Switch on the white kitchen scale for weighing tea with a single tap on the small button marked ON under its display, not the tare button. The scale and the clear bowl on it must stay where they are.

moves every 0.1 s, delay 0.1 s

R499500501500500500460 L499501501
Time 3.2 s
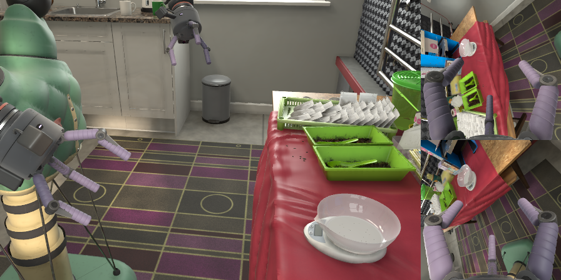C527 R463576359577563504485524404102e379460376 L490561494521564426406534503102e420459553

R505503504499499500460
R514507508498497499460
R529513515497495498500
R543518522496493498460
R553523528495492498460
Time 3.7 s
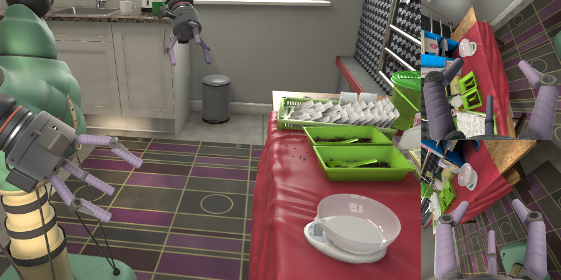C527 R468578361578563505488522403076e382462375 L490561494521564426406534503102e420459553

R558526531494492498460
R559528532494492497460
R559528532494491497460
R560529532494491497470
R560529532494491497500
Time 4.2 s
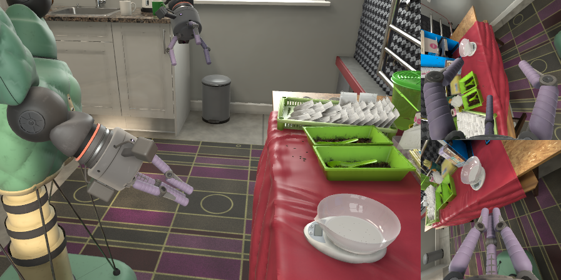C527 R491588373579561510500515401002e399474374 L490561494521564426406534503102e420459553

R560530532495491497500 L499500500
R559531531495492497500
R559532531494492497500
R559532530494492497500
R558533530494491497500
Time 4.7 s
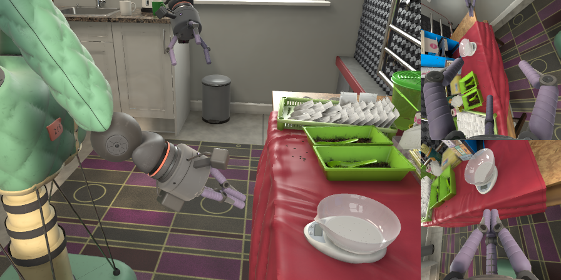C527 R515600384579559515512508401002e417490378 L490561494521564426406534503102e420459553

R558534529494491497500
R556534527495492497500
R552532525495492498500
R544528520495494498500
R535523515496495498500
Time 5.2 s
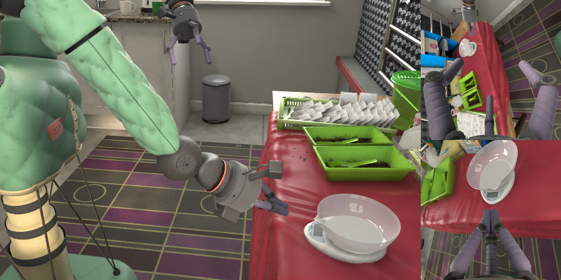C527 R537613395579558520524501403002e433508385 L490561494521564426406534503102e420459553

R523517509
R513509505
hold
R501501500
hold
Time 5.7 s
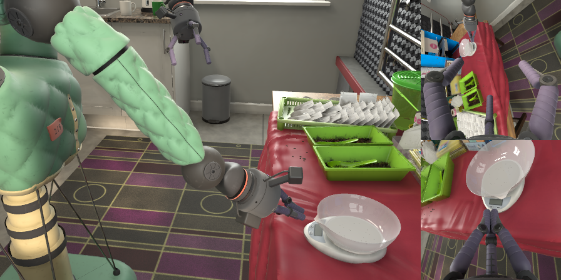C527 R545618398579558521527497404002e439518389 L490561494521564426406534503102e420459553

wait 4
R498501500
hold
hold
hold
R505504504
R510509508
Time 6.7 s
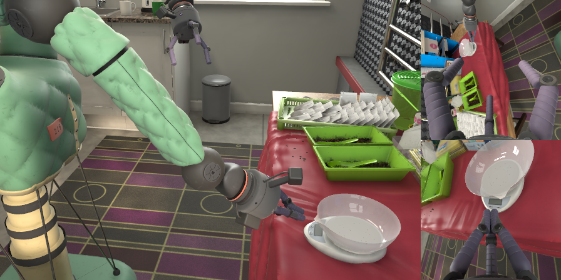C527 R545618398579558521527497404002e439518389 L490561494521564426406534503102e420459553

R517513512
R519516511
R519514509
R516512507
R511511505
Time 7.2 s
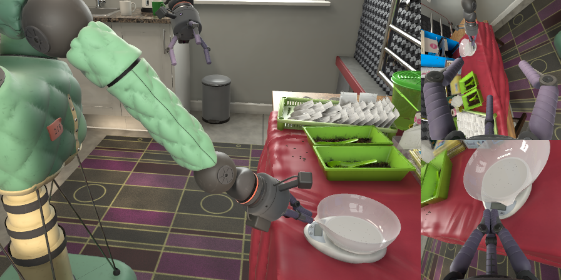C527 R551623401579558521527498404002e442525393 L490561494521564426406534503102e420459553

R506511502
R502509501
hold
R498499500
R498494500
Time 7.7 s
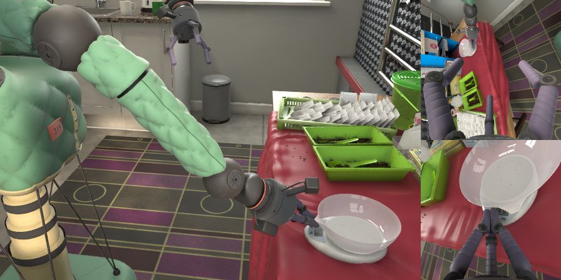C527 R555626402579557521527497404002e444530395 L490561494521564426406534503102e420459553

R498493501
R498495501500499500500
hold
hold
hold
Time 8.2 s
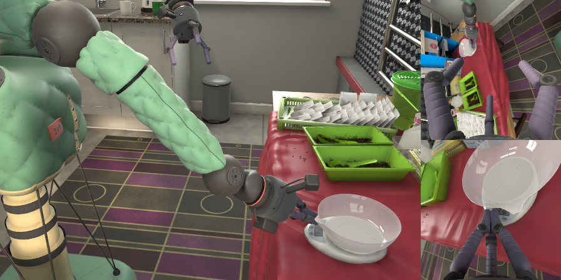C527 R554624402579558521528497404002e444528394 L490561494521564426406534503102e420459553

hold
hold
R490494498
R481487495500500500540
R468476491500500500540
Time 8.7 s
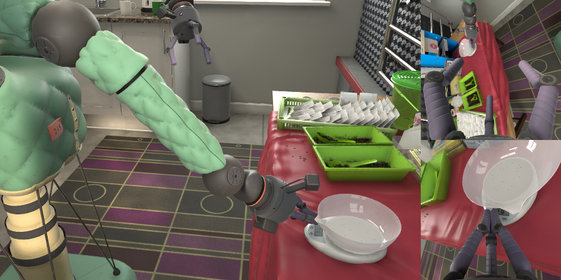C527 R554624402579558521528497404002e444528394 L490561494521564426406534503102e420459553

R458467489500500500540
R451459488500500500540
R448455488500500500540
R452456489500500500540
R460461491500500500540
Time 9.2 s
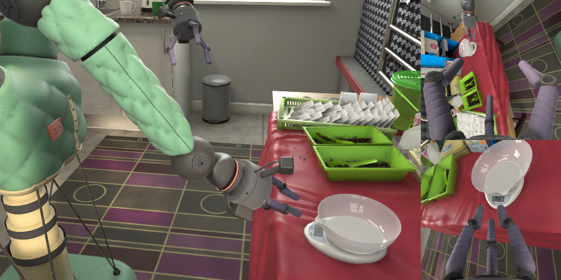C527 R539611398579557521528497404040e435510388 L490561494520564426406534503102e420459553

R473474495500499500540
R485486497500499500540
R494495499500499500540
R497499500500500500529
R499499500
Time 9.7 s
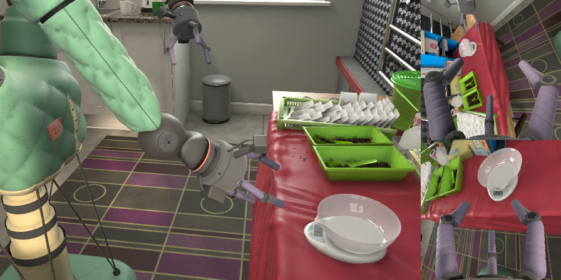C527 R529601396579557521528497404093e427497385 L490561494521564426406534503102e420459553

hold
hold
hold
hold
hold
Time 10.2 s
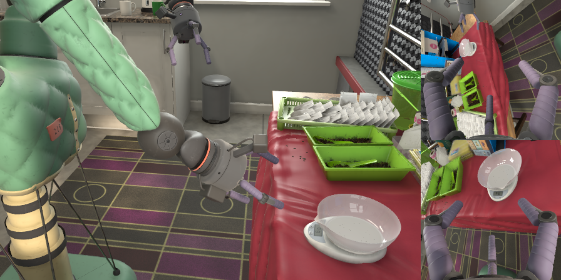C527 R529601395579557521528497404102e427497385 L490561494521564426406534503102e420459553

hold
hold
hold
hold
hold
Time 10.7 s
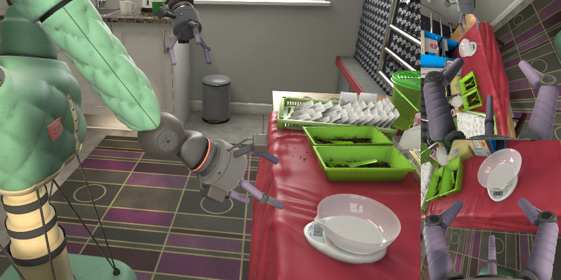C527 R529601395579557521528497404102e427497385 L490561494521564426406534503102e420459553

hold
hold
hold
hold
hold
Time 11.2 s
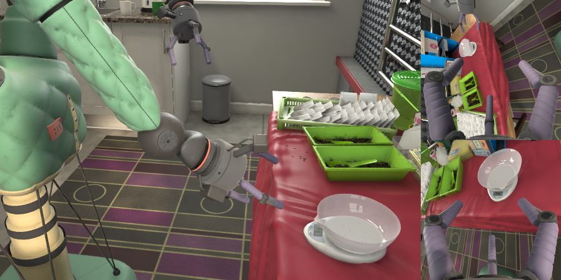C527 R529601395579557521528497404102e427497385 L490561494521564426406534503102e420459553

hold
hold
hold
hold
hold
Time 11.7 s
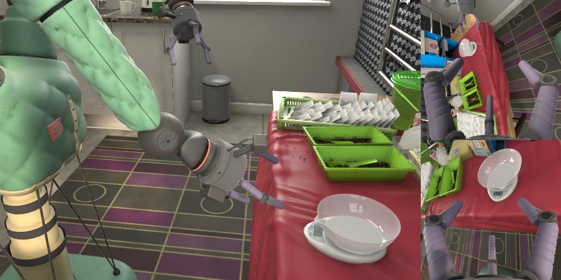C527 R529601395579557521528497404102e427497385 L490561494521564426406534503102e420459553

hold
hold
hold
hold
hold
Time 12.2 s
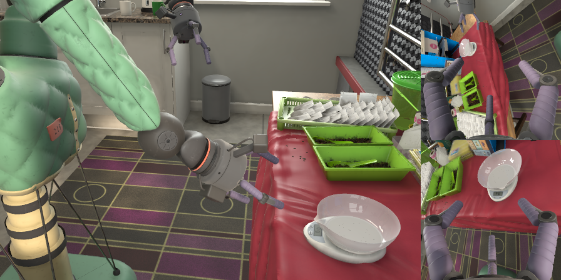C527 R529601395579557521528497404102e427497385 L490561494521564426406534503102e420459553

hold
hold
hold
hold
hold
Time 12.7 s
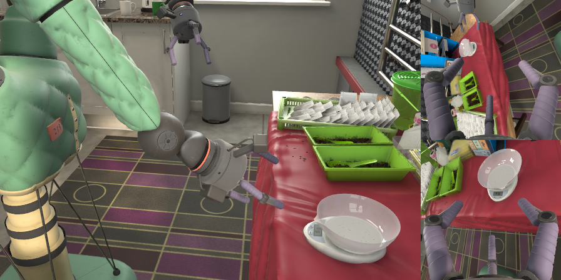C527 R529601395579557521528497404102e427497385 L490561494521564426406534503102e420459553

done
